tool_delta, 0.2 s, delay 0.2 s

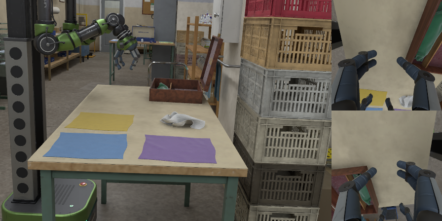R -198 246 1858, 0 100 0, -100 0 7, 45, tips 0 -32 146, 12 30 147, -12 30 147. L -196 248 2022, 1 100 1, 100 -1 6, 45, tips 0 32 146, 12 -30 147, -12 -30 147. Base. Camera 1286, 1 25 97, 100 -5 0

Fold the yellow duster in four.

R506509497500500500501t500500500i500500500m500500500 L491490497501500502500t500500500i500500500m500500500 B500500500
